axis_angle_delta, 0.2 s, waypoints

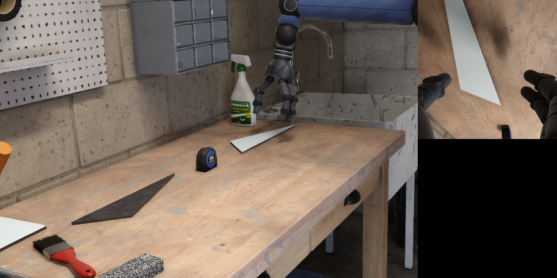R 856 -613 101, 16 21 -96, -89 44 -5, 117, tips 0 -71 177, 15 69 178, -15 69 178. Camera 148 1178 494, 45 -86 -24, -89 -46 -6

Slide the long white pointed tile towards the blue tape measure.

position: 1.8 -0.2 -0.5; rotation: -0.54 0.31 0.79 8.9; thumb: 0.0 0.0 0.0; index: 0.0 0.0 -0.1; middle: 0.0 0.0 -0.1
